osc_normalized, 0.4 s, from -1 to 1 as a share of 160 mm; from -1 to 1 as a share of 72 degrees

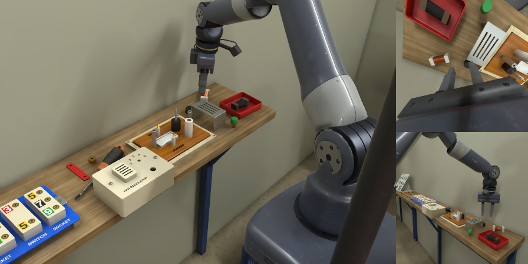R 612 -100 88, 5 5 -100, -76 65 0, 35. Base. Camera -242 671 720, 61 -55 -57, -64 -76 4

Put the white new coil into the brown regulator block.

[0.071, -0.118, -0.070, -0.035, 0.013, 0.507, 0.36, 0.000, 0.000, 0.000]
